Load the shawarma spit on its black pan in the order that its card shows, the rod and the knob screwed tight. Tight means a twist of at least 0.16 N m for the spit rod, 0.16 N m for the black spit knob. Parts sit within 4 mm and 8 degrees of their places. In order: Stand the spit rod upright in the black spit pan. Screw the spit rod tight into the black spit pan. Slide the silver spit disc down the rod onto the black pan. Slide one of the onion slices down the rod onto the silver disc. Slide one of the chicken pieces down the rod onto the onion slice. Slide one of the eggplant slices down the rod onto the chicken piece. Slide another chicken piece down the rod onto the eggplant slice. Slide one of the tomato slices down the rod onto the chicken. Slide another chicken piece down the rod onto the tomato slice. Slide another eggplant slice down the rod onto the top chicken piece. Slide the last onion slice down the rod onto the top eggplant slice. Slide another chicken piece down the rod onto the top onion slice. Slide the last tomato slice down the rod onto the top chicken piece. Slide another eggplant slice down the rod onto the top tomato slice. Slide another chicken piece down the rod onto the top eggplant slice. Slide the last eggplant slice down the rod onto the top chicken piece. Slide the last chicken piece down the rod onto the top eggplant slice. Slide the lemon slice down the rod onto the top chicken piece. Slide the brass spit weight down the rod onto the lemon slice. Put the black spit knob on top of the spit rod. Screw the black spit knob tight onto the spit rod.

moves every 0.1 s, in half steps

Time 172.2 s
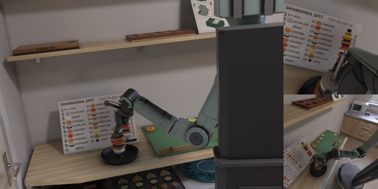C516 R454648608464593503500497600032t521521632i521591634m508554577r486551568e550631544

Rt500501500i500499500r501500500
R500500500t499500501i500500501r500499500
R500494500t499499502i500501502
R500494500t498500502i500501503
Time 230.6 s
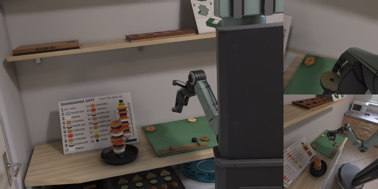C516 R532636640465593503501497600030t522523632i521589633m508554577r486551569e582638545

R409460464
R409460464
R409460464
R409460464
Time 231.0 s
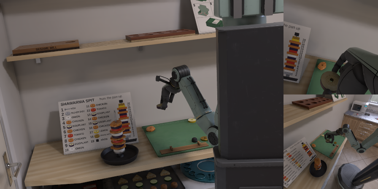C516 R512627632465593503501497600030t522523632i521589633m508554577r486551569e574636549

R411460463
R411460463
R409460464
R409464464
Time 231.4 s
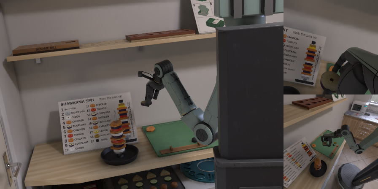C516 R495619625464593503501497600030t522523632i521589633m508554577r486551569e561632553

R407470462
R406476461
R406484461
R406494461
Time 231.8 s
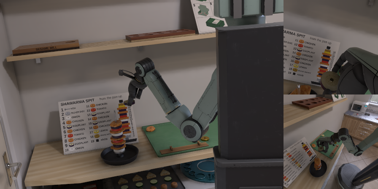C516 R471614615465594503501497600030t522523632i521589633m508554577r486551569e546627553

R409502464499498503500
R420506468
R443506476
R468504485
